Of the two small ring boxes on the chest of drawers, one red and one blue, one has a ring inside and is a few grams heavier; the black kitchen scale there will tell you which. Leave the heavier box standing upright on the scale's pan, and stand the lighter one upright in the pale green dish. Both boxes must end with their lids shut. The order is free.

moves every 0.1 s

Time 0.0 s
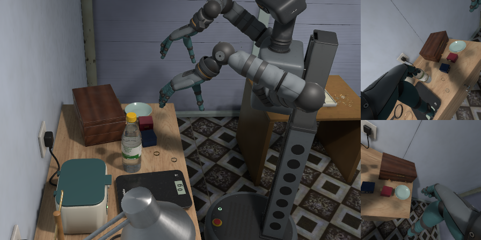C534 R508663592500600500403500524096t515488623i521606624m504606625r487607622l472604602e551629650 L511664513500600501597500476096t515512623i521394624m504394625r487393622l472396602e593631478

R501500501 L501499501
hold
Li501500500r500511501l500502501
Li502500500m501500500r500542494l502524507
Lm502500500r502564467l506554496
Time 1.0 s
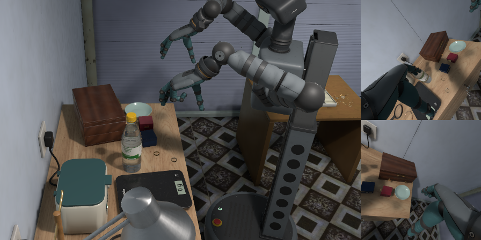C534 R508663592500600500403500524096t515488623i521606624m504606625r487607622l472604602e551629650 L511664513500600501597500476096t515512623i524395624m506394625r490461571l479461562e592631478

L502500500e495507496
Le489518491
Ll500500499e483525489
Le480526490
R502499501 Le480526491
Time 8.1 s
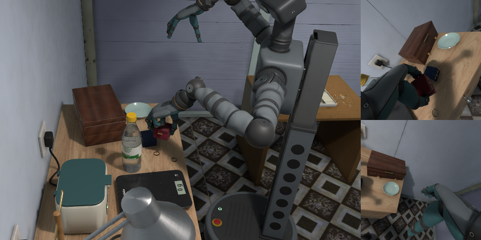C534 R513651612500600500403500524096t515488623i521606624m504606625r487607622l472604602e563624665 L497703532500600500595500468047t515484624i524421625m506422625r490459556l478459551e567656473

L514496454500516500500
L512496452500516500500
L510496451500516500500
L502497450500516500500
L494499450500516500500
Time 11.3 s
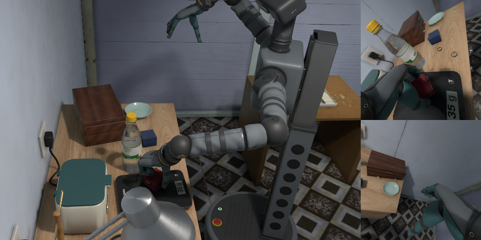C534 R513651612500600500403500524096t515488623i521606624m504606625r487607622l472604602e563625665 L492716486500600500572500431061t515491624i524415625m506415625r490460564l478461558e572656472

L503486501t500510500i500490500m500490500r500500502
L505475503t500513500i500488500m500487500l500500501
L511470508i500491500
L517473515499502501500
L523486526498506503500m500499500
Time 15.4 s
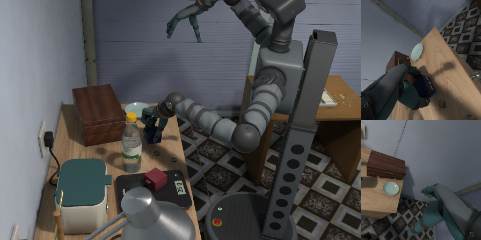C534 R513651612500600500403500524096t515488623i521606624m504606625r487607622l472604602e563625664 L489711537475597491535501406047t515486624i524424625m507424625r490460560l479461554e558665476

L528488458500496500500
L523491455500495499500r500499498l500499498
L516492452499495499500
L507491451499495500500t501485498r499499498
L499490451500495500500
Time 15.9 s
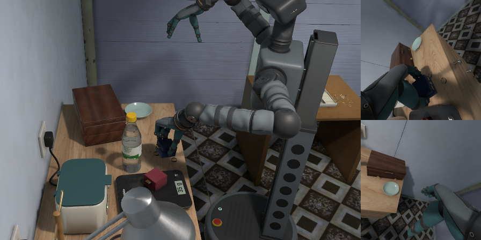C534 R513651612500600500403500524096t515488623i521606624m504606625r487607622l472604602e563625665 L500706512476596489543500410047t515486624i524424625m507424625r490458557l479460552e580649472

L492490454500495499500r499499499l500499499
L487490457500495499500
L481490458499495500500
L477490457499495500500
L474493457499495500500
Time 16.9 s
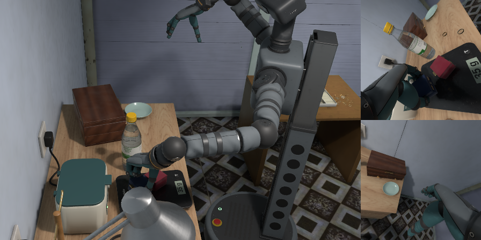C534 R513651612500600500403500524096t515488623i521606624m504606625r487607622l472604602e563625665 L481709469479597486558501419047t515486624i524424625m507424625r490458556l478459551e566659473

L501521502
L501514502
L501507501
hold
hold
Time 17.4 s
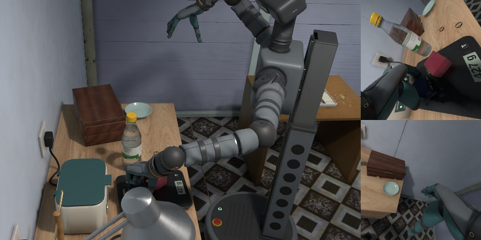C534 R513651612500600500403500524096t515488623i521606624m504606625r487607622l472604602e563625665 L481716469479597485559500419047t515486624i524424625m507424625r490458556l478459551e565660473

L501499501500500500500
hold
L501500500
Lt502485498m499508498r500499500
L502499501
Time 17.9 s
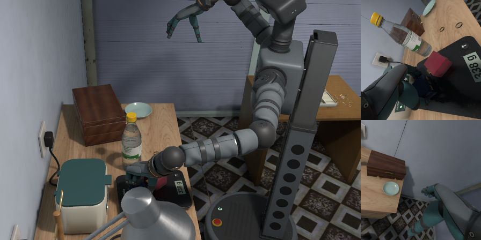C534 R513651612500600500403500524096t515488623i521606624m504606625r487607622l472604602e563625665 L481715469479597485559501419047t515486624i524424625m507424625r490458556l478459551e565660473

hold
hold
hold
Lt501489499i499505500m500506499
Lt500497500i500501500m500502500
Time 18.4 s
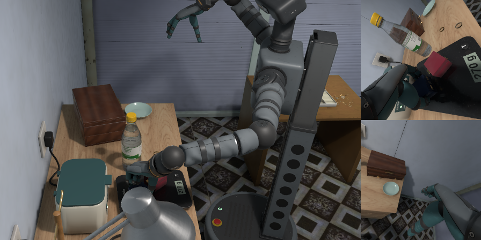C534 R513651612500600500403500524096t515488623i521606624m504606625r487607622l472604602e563625665 L481715469479597485559500419047t516486624i524424625m506424625r490457556l478459551e565660473

Lt500501500i500499500m500499500
Lt500501500i500499500m500499500
Lt500502500i500498500m500498500
L501499501t500502500i500498500m500497500
Lt500505500i500493500m500493500r500501502l500501501
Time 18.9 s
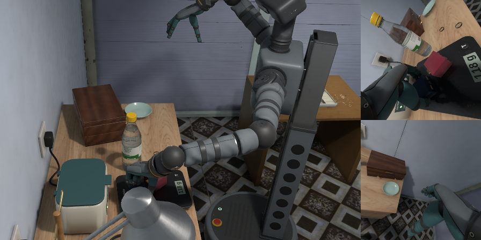C534 R513651612500600500403500524096t515488623i521606624m504606625r487607622l472604602e563625665 L481716469479597485559500419052t515489624i524421625m506422625r490457556l478459551e565660473

Lt500503500r500502503
Lr500503505l501502505
Lr500501506l501501504
Lt500499500
Lr500500504l500500502
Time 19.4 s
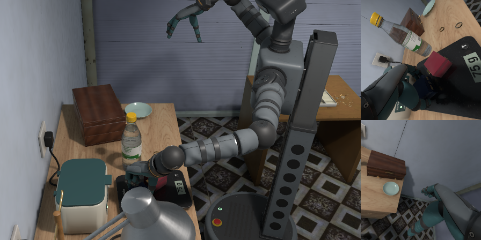C534 R513651612500600500403500524096t515488623i521606624m504606625r487607622l472604602e563625665 L481715469479597485559500419061t515492624i524415625m506416625r490459563l478461556e565660473

Lr500500502
Lr500500502l500500502
hold
Ll501500502
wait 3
L502491501t500503500i500497500m500497500
L503480502t500507500i500493500m500493500
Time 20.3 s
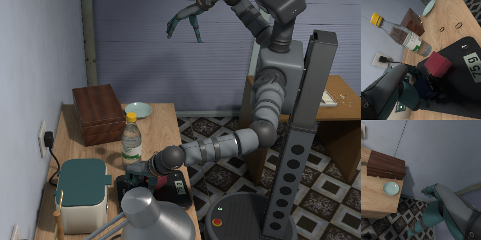C534 R513651612500600500403500524096t515488623i521606624m504606625r487607622l472604602e563625665 L481714469479597485559500419061t515491624i524415625m506415625r490459566l479461559e565660473

L506469507500498500500
L510464513500496500500
L518472523499493500500
L524485532499491500500
L524497532500492500500
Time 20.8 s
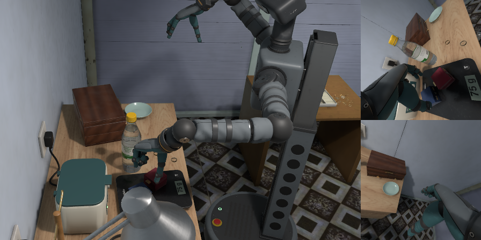C534 R513651612500600500403500524096t515488623i521606624m504606625r487607622l472604602e563625665 L488700479481596482567499425074t515498624i524409625m506409625r490459566l479461559e576651472

L519504526501494500500
L511509516501496500500
L505511507501497500500
L502507502
hold
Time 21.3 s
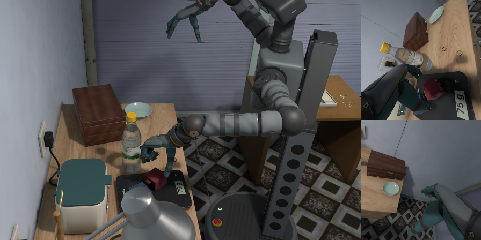C534 R513651612500600500403500524096t515488623i521606624m504606625r487607622l472604602e563625665 L493704486482597481572500431074t515498624i524409625m506409625r490459566l479461559e582647472

hold
hold
L501511500t500498500i500501500
L501523500t500494500i500503500m500503500
L501525501t500497500m500502500
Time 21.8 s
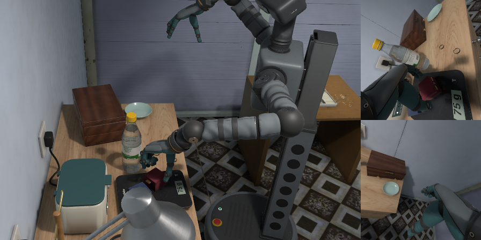C534 R513651612500600500403500524096t515488623i521606624m504606625r487607622l472604602e563625665 L493711486482597482572500431069t515495624i524410625m506410625r490459566l479461559e581648472

L501521501t500497500m500502500
L501515501t500491500i500505500m500505499r500500498l500500499
L501508500t500498500i500501500m500501500r500501500l500500501
L502503500t499501500m500501500
Li500499500r500500501l500500501
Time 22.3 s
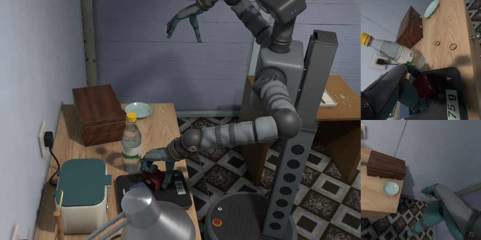C534 R513651612500600500403500524096t515488623i521606624m504606625r487607622l472604602e563625665 L493717486482597481572500431064t515492624i524413625m506413625r490460566l479461560e579649472

Lt500503500
L501499501
Lt500497500i500503500m500503500
Lt500491500i500509500m500508500
L500499501t500488500i500512500m500512500
Lt500499500i500501500m500501500
Lt500495500i499502500m500502500r500500499l500500499
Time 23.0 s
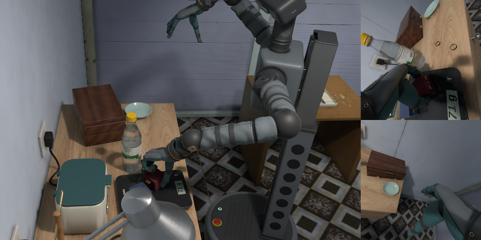C534 R513651612500600500403500524096t515488623i521606624m504606625r487607622l472604602e563625665 L492717486482597481572500431050t515486625i524421625m506421625r490460566l478461560e579649472

Lt501489499i499504500m500503499r500500497l501500497
Lt501485498i499508499m500507498
Lr500500497
Lt500486498i500509499m500508499r500500497l501500498
Ll501500498
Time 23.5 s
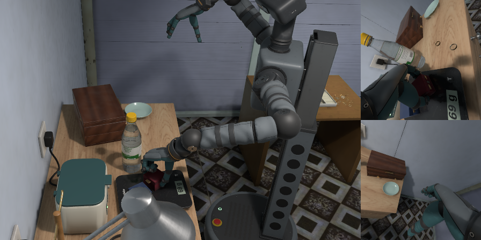C534 R513651612500600500403500524096t515488623i521606624m504606625r487607622l472604602e563625665 L492717486482597481572500431047t515484624i523421625m506421625r490460562l479461557e579649472

Lr500500497l500500498e500505499
Lr500500497l500500498e502510498
hold
Lr500499498l500499498e500509499
Le502513498
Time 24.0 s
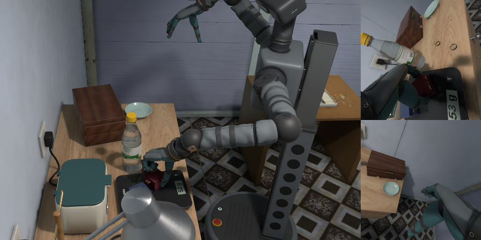C534 R513651612500600500403500524096t515488623i521606624m504606625r487607622l472604602e563625665 L492717486482597481572500431047t515484625i524422625m507422625r490460558l479460553e580653471

hold
Lt502485497r500499498l500499498e500509499
hold
hold
Lr499498499
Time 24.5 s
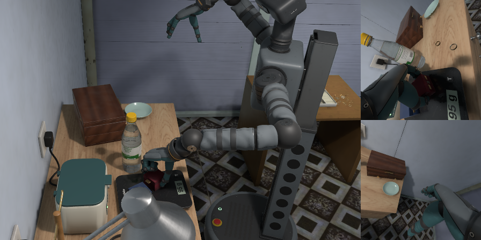C534 R513651612500600500403500524096t515488623i521606624m504606625r487607622l472604602e563625665 L492717486482597481572500431047t515484624i524422625m507422625r490459556l478459551e581657471

hold
hold
L503487503
L504473505
L505461508
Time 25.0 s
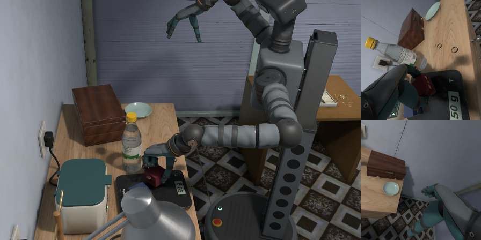C534 R513651612500600500403500524096t515488623i521606624m504606625r487607622l472604602e563625665 L493711487482597481572500430047t515484624i524422625m507422625r490457556l478459551e582656471

L506453512
L509452519
L511456527
L512465537e492503500
L512474545500499500500e485504501
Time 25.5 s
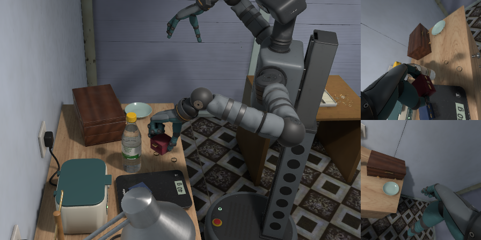C534 R513651612500600500403500524096t515488623i521606624m504606625r487607622l472604602e563625665 L497688500482597481572500431047t515484624i524422625m507422625r490457556l478459551e583656471

L507485551e475506502
L500495554e464507505
L494501555
L491506554
L488509553
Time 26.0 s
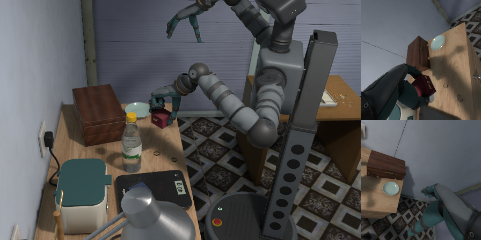C534 R513651612500600500403500524096t515488623i521606624m504606625r487607622l472604602e563625664 L495685528482596481572499431047t515484624i524422625m507422625r490457556l478459551e562660474

L486511552
L485512552
L484513551e456511533
L484514551
L484514551
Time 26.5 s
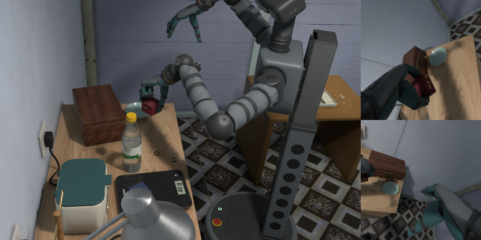C534 R513651612500600500403500524096t515488623i521606624m504606625r487607622l472604602e563624664 L485693556483597481573499431047t515484624i524422625m507422625r490457556l478459551e536667490

L484515550
L483516549
L483518549
L484519547
L487520540
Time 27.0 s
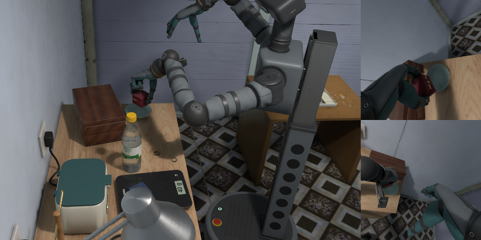C534 R513651612500600500403500524096t515488623i521606624m504606625r487607622l472604602e563624664 L474702582483597480573499431047t515484624i524422625m507422625r490457556l478459551e521672514

L491521530
L495520516
L499517504
L501510499
hold
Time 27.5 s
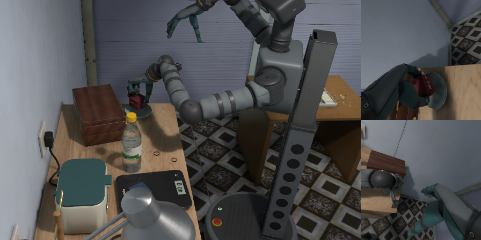C534 R513651612500600500403500524096t515488623i521606624m504606625r487607622l472604602e563624664 L471712591483597481573499431047t515484624i524422625m507422625r490457556l478459551e520677521

hold
hold
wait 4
L501509499
L501517499501501500500e502506497
L502518499e502506497
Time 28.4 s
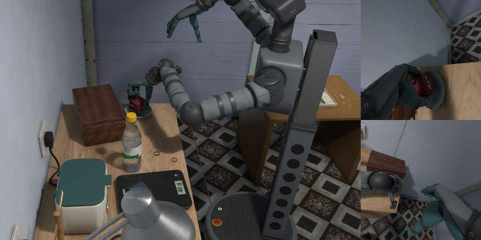C534 R513651612500600500403500524096t515488623i521606624m504606625r487607622l472604602e563625664 L471716590482597481572500431047t515484624i524422625m507422625r490457556l478459551e521678520

L502512499
L501506500
hold
hold
hold
Lt500493499i499504499m500504499
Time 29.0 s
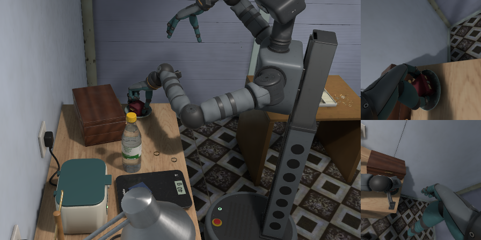C534 R513651612500600500403500524096t515488623i521606624m504606625r487607622l472604602e563625664 L471719590482597482572500431047t515484624i524422625m507422625r490457556l478459551e521679519

Lt501500500i500501500m500501500
Lt500501500i500499500m500499500
Lt500501500i500498500m500498500
Lt500501500i500497500m500497500
Lt500502500i500497500m500497500
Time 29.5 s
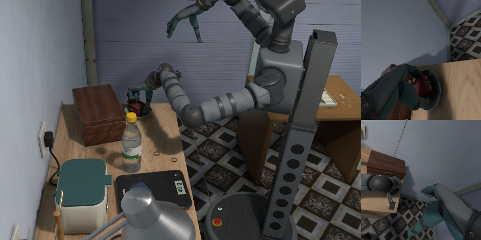C534 R513651612500600500403500524096t515488623i521606624m504606625r487607622l472604602e563625664 L471719590482597482572500431052t516486624i524419625m507419625r490457556l478459551e521679520

Lt500506500i500494500m500494500r500502504l500500502
Li500496500r500501504l500501503
Lt499504500i500497500r500502507l501502506
hold
L501494500r500500504l500500503
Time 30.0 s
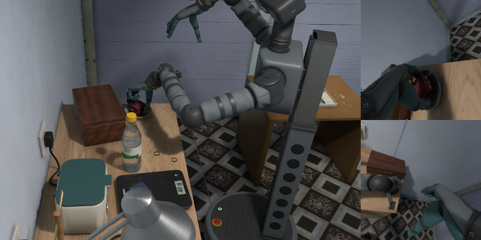C534 R513651612500600500403500524096t515488623i521606624m504606625r487607622l472604602e563625664 L471719590482597482572500431063t515492624i524414625m507414625r490459563l479461557e521679520

L501483500r500500502l500500502
L502469499r500500502
L504457499l501500502
L510453496r500500502
L519457491l501500501
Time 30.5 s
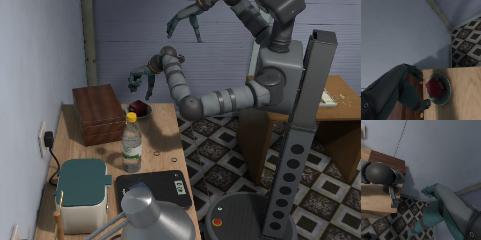C534 R513651612500600500403500524096t515488623i521606624m504606625r487607622l472604602e563625664 L474699589482597482572500430063t515492624i524414625m507414625r490459566l479460559e519672520

L523467488
L524480488
L518491491
L509497496r500501500
hold
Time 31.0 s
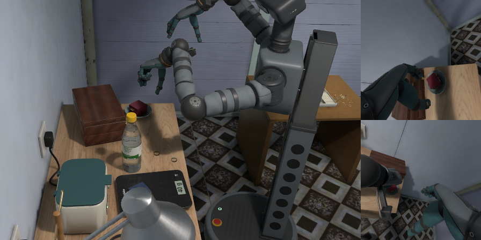C534 R513651612500600500403500524096t515488623i521606624m504606625r487607622l472604602e563625664 L483692585482597482572500430063t515492624i524414625m507414625r490460566l479461559e520668515

hold
hold
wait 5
L501499500
Le500497499
hold
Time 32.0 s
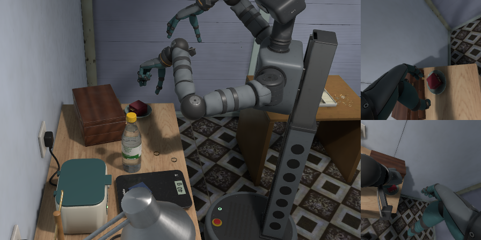C534 R513651612500600500403500524096t515488623i521606624m504606625r487607622l472604602e563624664 L483692585482597482572500430063t515492624i524414625m507414625r490460566l479461559e520667515

hold
hold
hold
hold
hold
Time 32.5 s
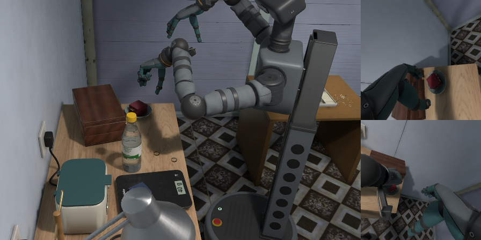C534 R513651612500600500403500524096t515488623i521606624m504606625r487607622l472604602e563624664 L483692585482597482572500430063t515492624i524414625m507414625r490460566l479461559e520667515

done
